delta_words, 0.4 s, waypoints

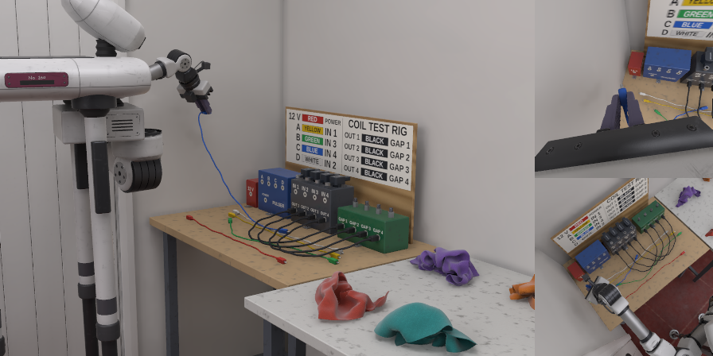R -214 234 2452, 33 77 55, 85 1 -53, 13. Base. Camera 617, 0 19 98, 100 0 0

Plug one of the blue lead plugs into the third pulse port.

R left 44 up 90 near 3 cw 10 close 13 B500500500
